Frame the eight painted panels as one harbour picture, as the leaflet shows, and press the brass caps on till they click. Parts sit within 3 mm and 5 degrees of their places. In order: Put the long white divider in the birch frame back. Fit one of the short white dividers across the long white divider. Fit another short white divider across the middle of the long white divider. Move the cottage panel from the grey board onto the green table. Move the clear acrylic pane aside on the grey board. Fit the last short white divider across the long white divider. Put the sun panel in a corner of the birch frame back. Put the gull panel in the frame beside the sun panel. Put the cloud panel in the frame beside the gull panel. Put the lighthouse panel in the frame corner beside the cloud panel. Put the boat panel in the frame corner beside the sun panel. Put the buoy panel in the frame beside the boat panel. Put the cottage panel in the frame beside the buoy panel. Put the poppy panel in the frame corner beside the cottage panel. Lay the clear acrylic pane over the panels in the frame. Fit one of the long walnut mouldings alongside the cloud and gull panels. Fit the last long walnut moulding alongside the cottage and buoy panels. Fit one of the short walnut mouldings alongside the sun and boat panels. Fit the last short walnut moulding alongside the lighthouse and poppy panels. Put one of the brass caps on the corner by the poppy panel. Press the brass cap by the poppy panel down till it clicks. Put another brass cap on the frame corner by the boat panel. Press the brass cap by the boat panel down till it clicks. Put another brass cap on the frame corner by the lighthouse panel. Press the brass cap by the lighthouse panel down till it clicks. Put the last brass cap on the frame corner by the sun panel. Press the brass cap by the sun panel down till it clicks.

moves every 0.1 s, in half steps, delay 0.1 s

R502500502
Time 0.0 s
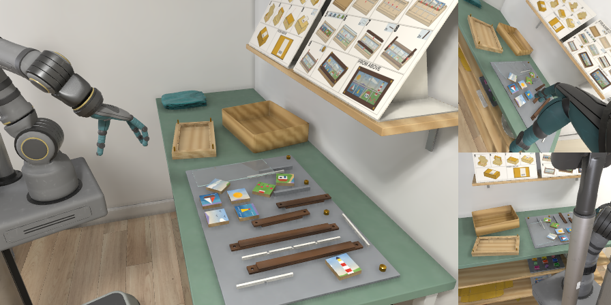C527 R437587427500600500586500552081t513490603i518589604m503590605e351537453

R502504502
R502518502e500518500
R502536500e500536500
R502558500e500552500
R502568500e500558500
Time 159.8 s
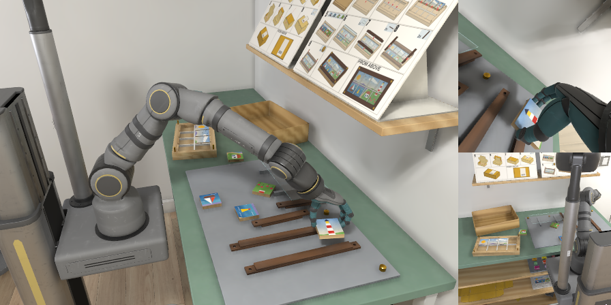C527 R555639422503600503600497498053t513506604i518571605m503571605e461568450

R445500674511590492500e416512673
R447498676511590492500e418552693
R448494678508592490500e417592701
R448488680507594491500
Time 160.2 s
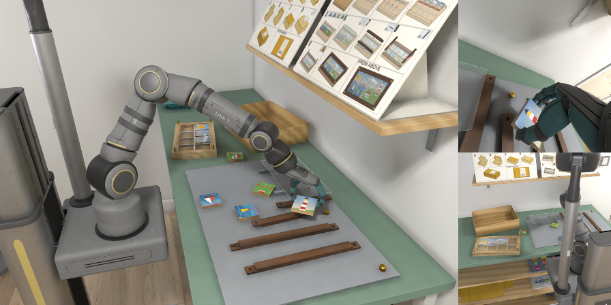C527 R547640447507600507589497454053t513506604i518571605m503571605e449566474

R448486682507594491500
R446490682507594491500
R446496680507592493500
R449500665505584495500
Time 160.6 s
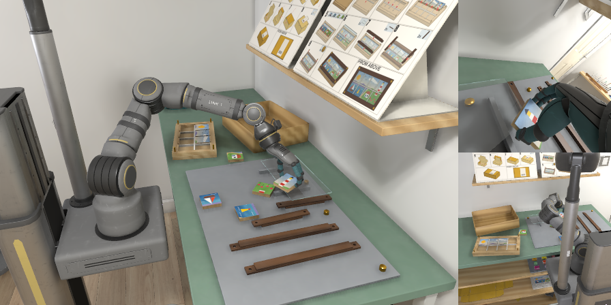C527 R540638473515599507557497418053t513505604i518571605m503571605e439583499

R454504644506574497500
R464504608504556497500
R475506575502540500500
R483504544502524500500t502514499
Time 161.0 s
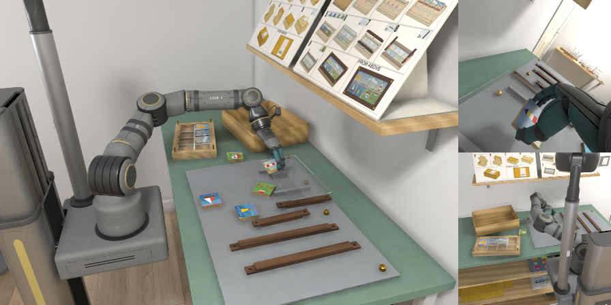C527 R534638496520598503521499402053t513505604i518571605m503571605e439595506

hold
R497502509
R500500502500502502500
hold
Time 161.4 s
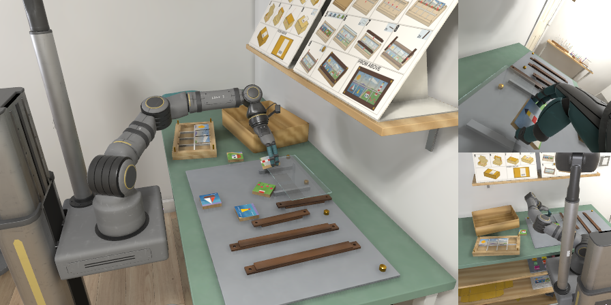C527 R532638502521598502511499401053t514505604i518571605m503571605e441597506

hold
Rt499514499
R500500498
B497504500
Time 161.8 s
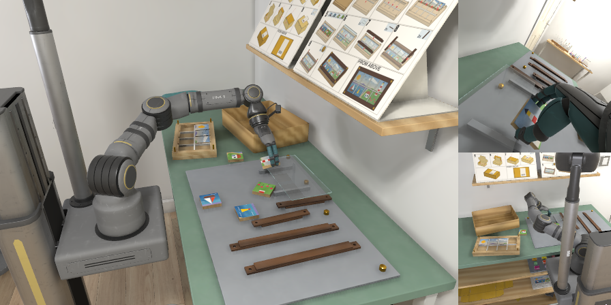C527 R532638502520598501510499401053t514505604i518571606m503571605e442598506

B492512500
B485523500
B478533500
B472541500
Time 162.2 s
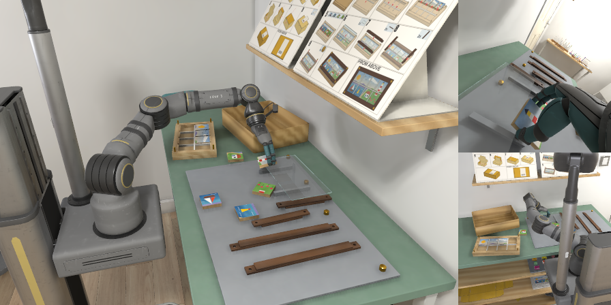C527 R528639505520598502510499401053t513505604i518571606m503571605e438598509

B467548500
B463553500
B461557500
B460559500
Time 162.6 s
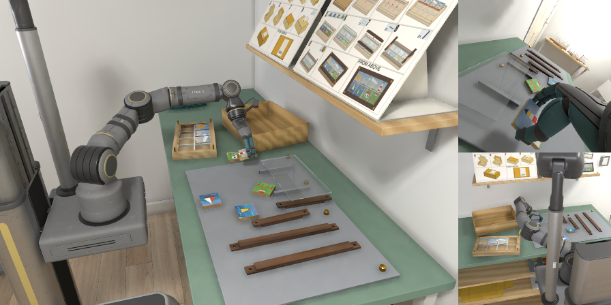C527 R512639520520598501510499401053t513505604i518571606m503571605e421598524

B460559500
B461557500
B464554500
B468548500
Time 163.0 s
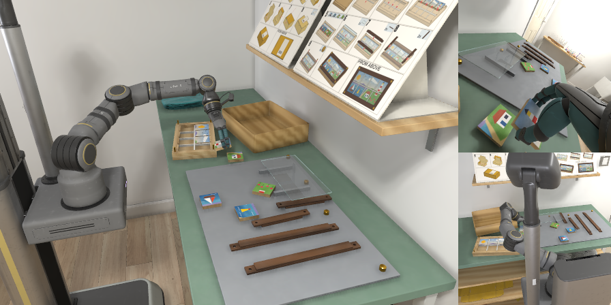C527 R490639540520598501510499401053t513505604i518571606m503571605e400598543

B473541500
B478532500
B484523500
B491513500
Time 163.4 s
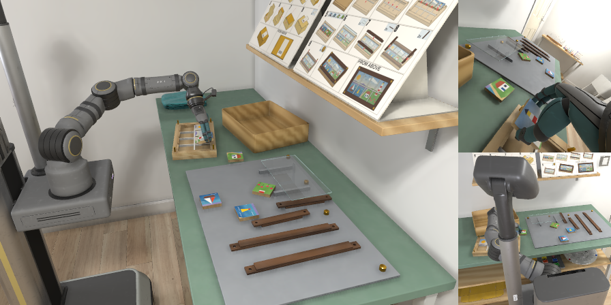C527 R475638554520598501510499401053t513505604i518571606m503571605e385598557

hold
hold
hold
hold
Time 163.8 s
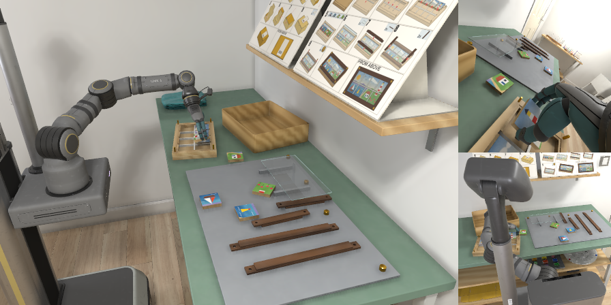C527 R472639556520598501510499401053t513505604i518571606m503571605e382598560

hold
R502510500
R502520500
R502530500
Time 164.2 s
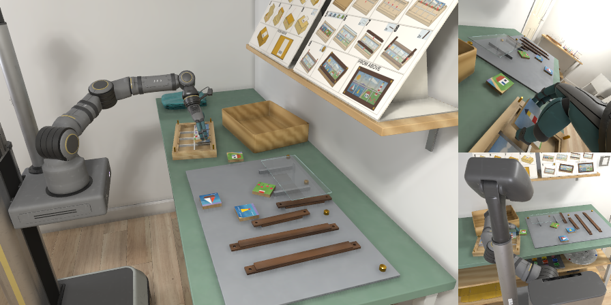C527 R472639556520598501510499401053t513505604i518571606m503571605e382598560

R502532500
R502524500
hold
hold
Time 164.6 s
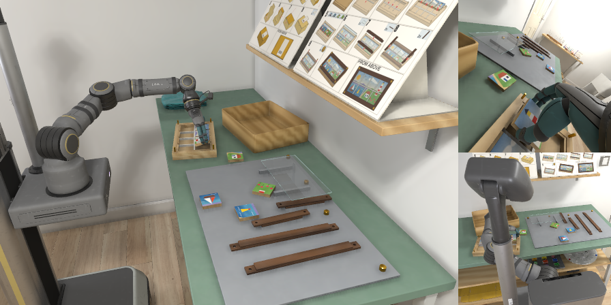C527 R473643557520598501510499401053t513505604i518571606m503571605e382599560

hold
R500500498
hold
R500500498
R500506498
R500512498
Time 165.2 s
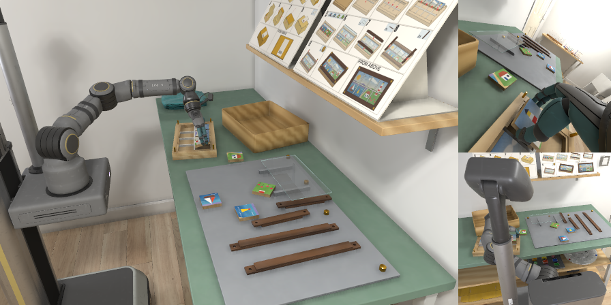C527 R473644557520598501510499401053t513505604i518571606m503571605e382600561

R500516498
R502514498
R501508496
R501506494
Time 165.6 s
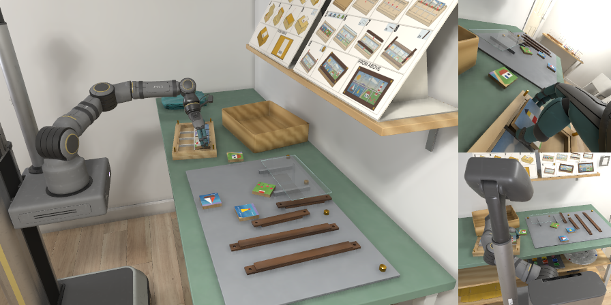C527 R472646557520598501510499401053t513505604i518571606m503571605e382600561

R501506494
R499508494
R497506496
R495504497t500511500i501494500m499496500
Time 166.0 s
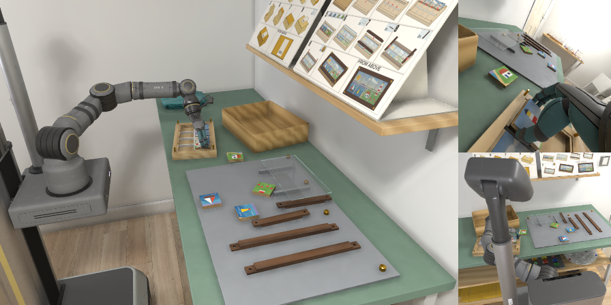C527 R472647556520598501510499401053t513505604i518571606m503571605e382601561

R495500497t500504500i500498500m500499500
Rt500499500i500501500m500501500
Ri499502500m500502500
R500500498t500499500i500502500m500503500
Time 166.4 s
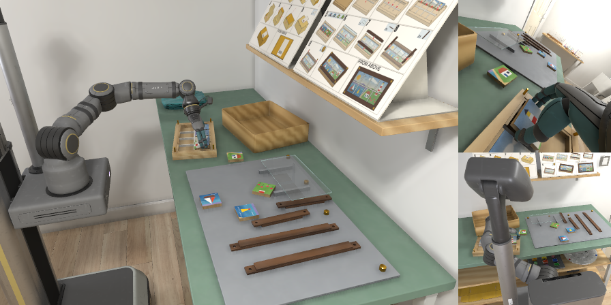C527 R472647556520598501510499401056t513503604i518572606m503571605e381601561

Rt500499500i500503500m500504500
Rt500497500i500504500m500505500
Ri500503500m500505500
Rm500504500
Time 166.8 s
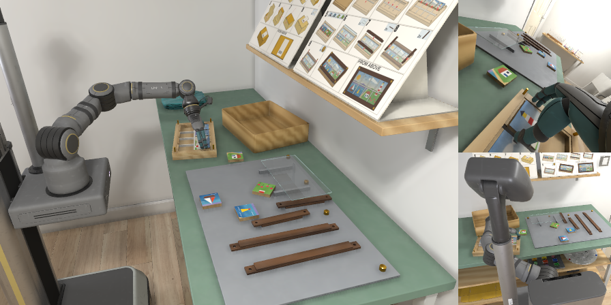C527 R472647556520598501510499401062t513501604i518576606m503575605e381601561

Rm500503500
Rt500499500i500502500m500505500
R500496498m500505500
R500494498i500502500m500505501
hold
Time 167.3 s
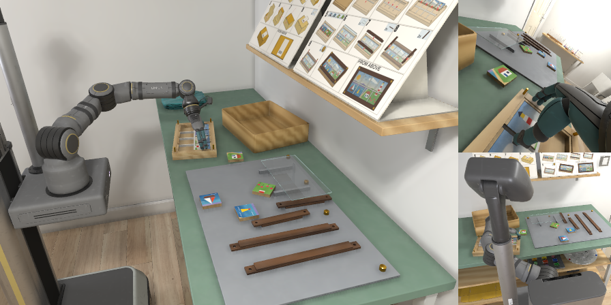C527 R472647556520598501510499401067t513499604i518578606m503580605e381601561

Rm500499500
Rm500497500
Rm500497500
hold
hold
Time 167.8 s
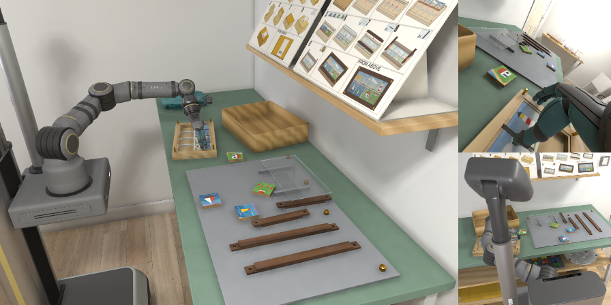C527 R472647556520598501510499401068t513499604i518578606m503580605e381600561

R502488498
R501474496i500501500
R504456479500500502500
R506446452499498504500
R513454409499496506500
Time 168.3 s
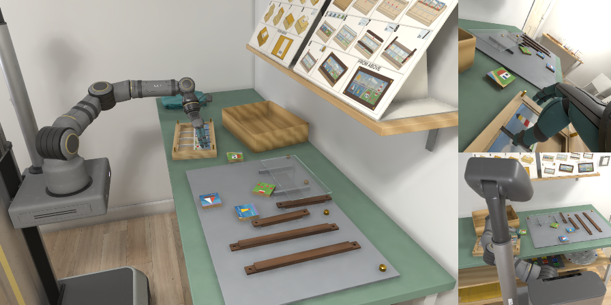C527 R472644555520598501510499401068t513499604i518579606m503580605e381599561

R518470367499494508500e505466485
R522486336498492511500
R523496319498492513500
R522498313498492513500
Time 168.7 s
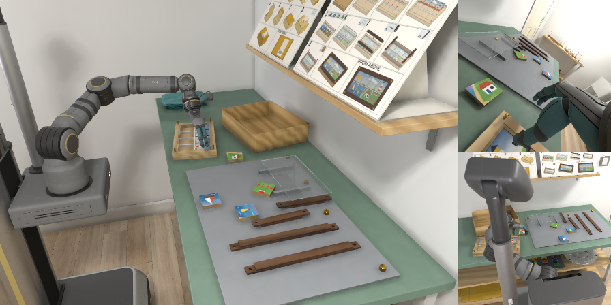C527 R474639540516599502513499401068t513499604i518579606m503580605e382594559

R522500311498492513500
R522500311498492511500
R522500311498492511500
R522500311498492511500e570476437
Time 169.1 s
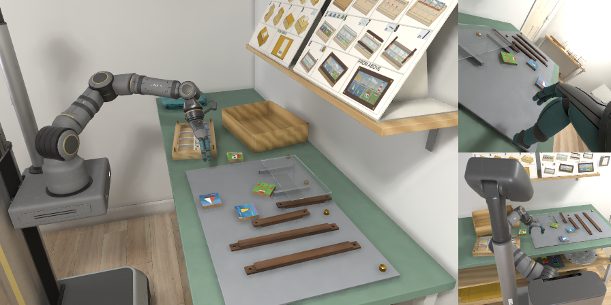C527 R477638512510600502517500401068t513499604i518579606m503580605e388588553

R522500313498492511500e575482430
R522500322498492511500
R521506338498492511500
R515524376
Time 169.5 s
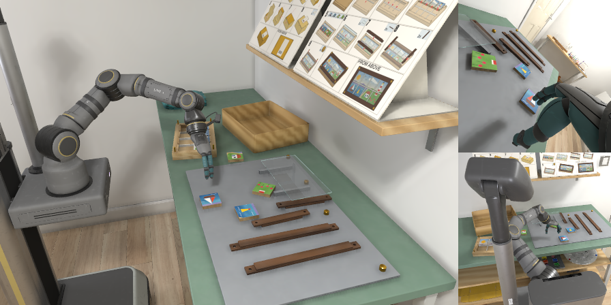C527 R479639485504600501521500402068t513499604i518579606m503580605e399585543

R510546415499496504500
R506554454
R502552479498498500500
R501534492
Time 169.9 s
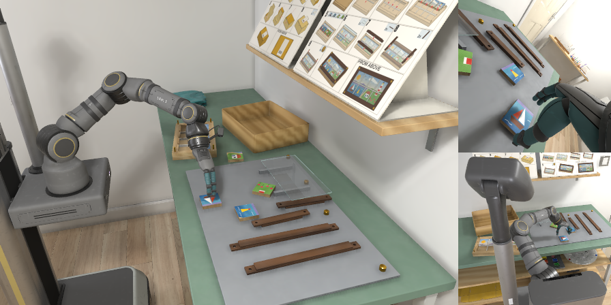C527 R481644469500600501524501403068t513499604i518579606m503580605e406585535

hold
R500508498500500500500
hold
hold
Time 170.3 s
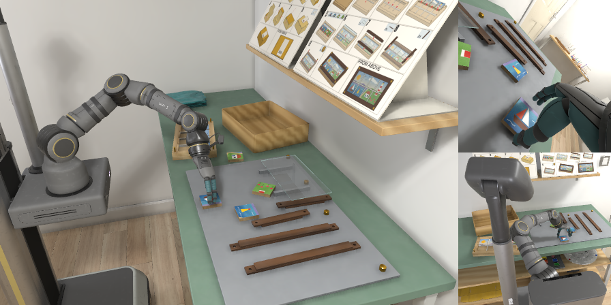C527 R481648468500600500524500403068t513499604i518579606m503580605e407587535

hold
R502508498
R501518496
R501526496
R501528496
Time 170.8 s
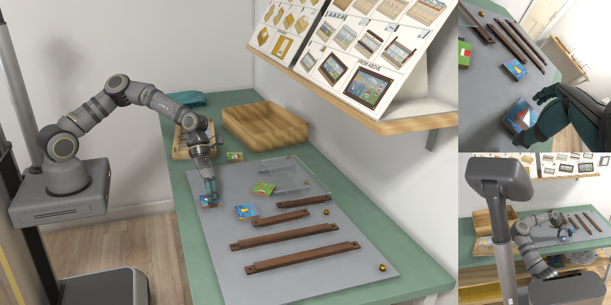C527 R481649468500600500524500403068t513499604i518579606m503580605e407587534

R500522498
hold
hold
Rt500504500i500499500m500498500
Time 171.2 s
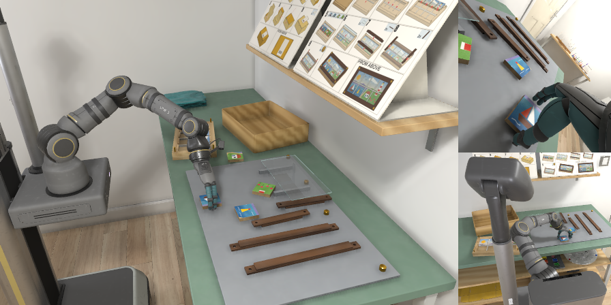C527 R481652467500600500524500403068t513499604i518579606m503580605e408588534

Rt500506500i500497500m500495500
Rt499506500i500497500
Rt499506500i500497500m500495500
Rt500506500i500497500m500495500
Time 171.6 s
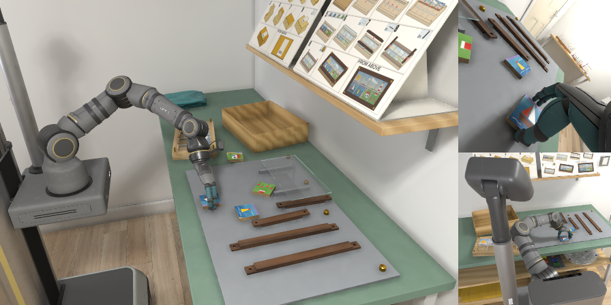C527 R481653467500600500524500403060t513504604i518577606m503576605e408588534

Rt500501500i500497500m500495500
Ri500497500m500500499
Ri500497500m500501500
Ri500496500
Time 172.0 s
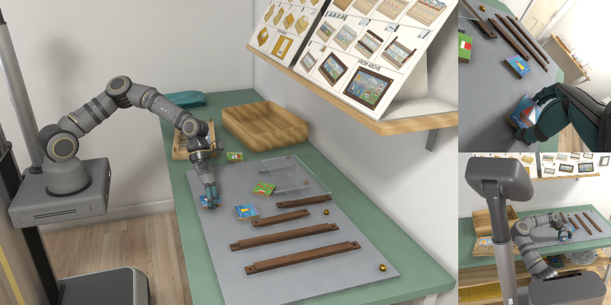C527 R481653467500600500524500403056t513505604i518574606m503574605e408588534

Rt500505500i500499500m500498500
Rt500511500i500496500m500496500
Rt501516499i500493500m500494499
Ri500492500
Ri500491499m500493499
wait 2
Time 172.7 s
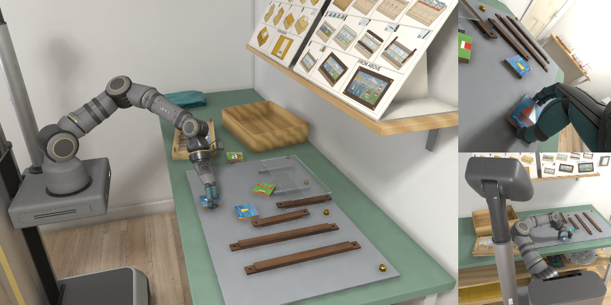C527 R481653467500600500524500403053t513507604i518573605m503573605e408588534

hold
R500486500
R500470500
R499440504
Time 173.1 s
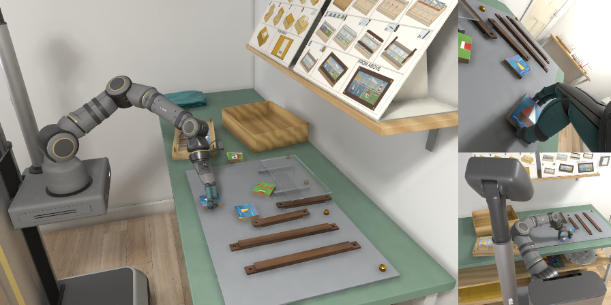C527 R481652467500600500524500403053t513507604i518573605m503573605e408588534

R497418517500498500500
R487420555502484500500
R477438599504470497500e422450540
R464464642506456497500e395446553
